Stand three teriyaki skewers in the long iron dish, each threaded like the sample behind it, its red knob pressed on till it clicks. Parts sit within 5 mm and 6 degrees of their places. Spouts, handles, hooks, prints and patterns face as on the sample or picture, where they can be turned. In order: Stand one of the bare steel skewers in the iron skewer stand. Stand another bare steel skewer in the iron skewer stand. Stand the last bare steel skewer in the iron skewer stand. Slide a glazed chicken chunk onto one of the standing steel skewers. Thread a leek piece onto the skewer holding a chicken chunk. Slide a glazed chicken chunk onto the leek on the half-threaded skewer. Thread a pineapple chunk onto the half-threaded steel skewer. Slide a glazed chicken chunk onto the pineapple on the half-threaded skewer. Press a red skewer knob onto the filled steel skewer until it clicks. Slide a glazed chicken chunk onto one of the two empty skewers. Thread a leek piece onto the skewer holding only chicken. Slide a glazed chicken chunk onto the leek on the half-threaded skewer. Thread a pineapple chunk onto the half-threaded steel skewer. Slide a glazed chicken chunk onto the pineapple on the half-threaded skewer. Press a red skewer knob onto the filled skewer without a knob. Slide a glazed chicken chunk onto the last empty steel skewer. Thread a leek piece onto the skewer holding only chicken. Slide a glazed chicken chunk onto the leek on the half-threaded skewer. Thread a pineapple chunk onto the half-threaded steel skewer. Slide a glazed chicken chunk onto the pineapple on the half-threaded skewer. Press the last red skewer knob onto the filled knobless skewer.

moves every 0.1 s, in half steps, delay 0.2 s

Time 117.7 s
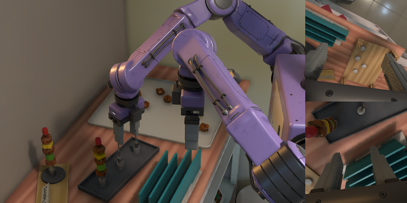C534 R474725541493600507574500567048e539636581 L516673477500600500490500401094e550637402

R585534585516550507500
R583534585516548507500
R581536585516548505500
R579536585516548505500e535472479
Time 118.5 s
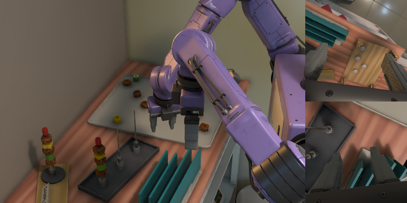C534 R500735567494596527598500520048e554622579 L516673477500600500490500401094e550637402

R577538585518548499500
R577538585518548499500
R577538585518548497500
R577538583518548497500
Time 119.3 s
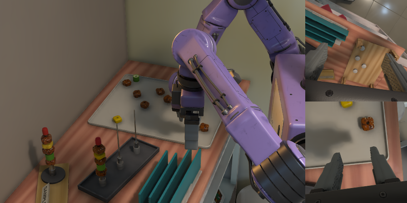C534 R524748594515589543595500468048e553622569 L516673477500600500490500401094e550637402

R552550558514540493500
R534544539510530494500
R519528521506518496500
R510514508
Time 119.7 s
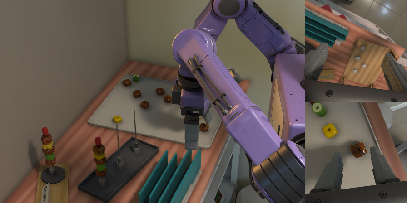C534 R535756606530585544583500444048e543631569 L516673477500600500490500401094e550637402

R504504502
hold
hold
hold
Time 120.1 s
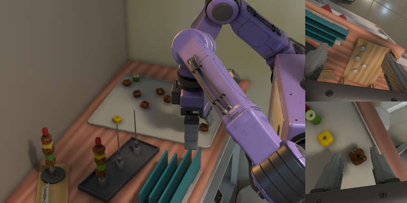C534 R536758607532584544581500441048e541632569 L516673477500600500490500401094e550637402

hold
R504518504
R510536508
R512548512
R510546512
R504532508
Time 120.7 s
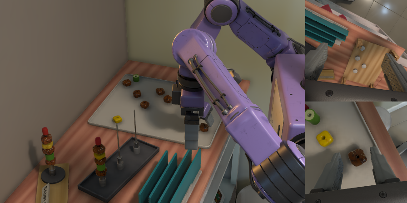C534 R537760607532584544581500441048e540634569 L516673477500600500490500401094e550637402

R502518504
hold
hold
hold
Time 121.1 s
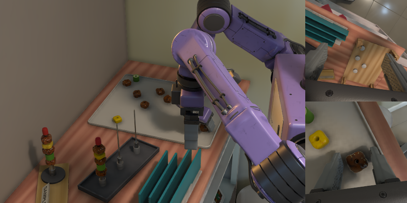C534 R538766609532584544581500441048e536639568 L516673477500600500490500401094e550637402

hold
R500500500500500500483
hold
hold
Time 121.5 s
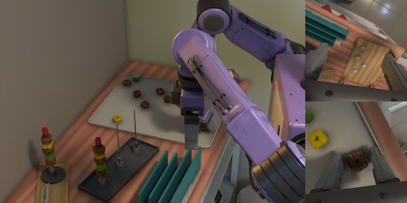C534 R538766609532584544581500441048e536639568 L516673477500600500490500401094e550637402

hold
R500496500500500500496
R500482500
R496462498500496500500
R480438487500484500500
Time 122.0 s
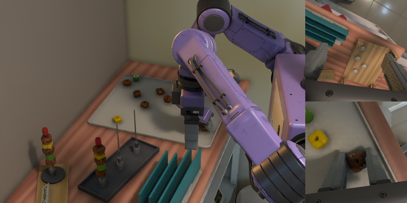C534 R538766609532584544581500441033e536639568 L516673477500600500490500401094e550637402

R461420474500470500500
R438414460500460500500
R420416447500454500500e563444484
R408422440500450500500
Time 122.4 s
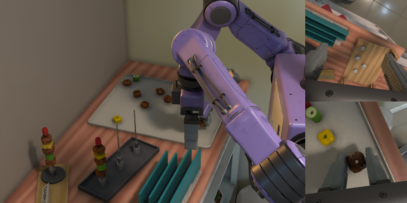C534 R534757607527584547586500449033e544630566 L516673477500600500490500401094e550637402

R400426436500450500500
R398428436500450500500
R399430432500450500500
R399432432500450500500
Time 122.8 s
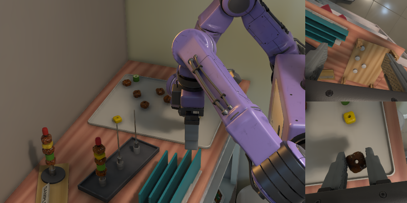C534 R522746599516584552595500470033e551625565 L516673477500600500490500401094e550637402

R399434430500450500500
R397436432500450500500
R397438430500448500500
R395438430500448500500
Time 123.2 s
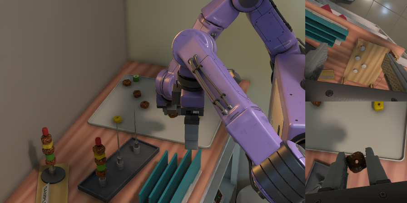C534 R506735588502584554600500497033e555622564 L516673477500600500490500401094e550637402

R395438430500448502500
R393440428500450502500
R393446428500450502500
R393456428500450500500
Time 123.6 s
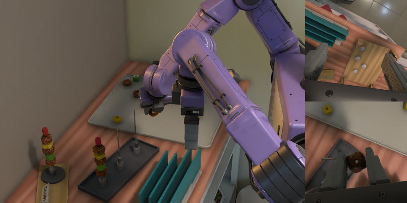C534 R489725577487584553597499525033e555621565 L516673477500600500490500401094e550637402

R395470430500452500500e461528512
R410492438500458502500e458532508
R428508451500468502500
R455512468500478502500
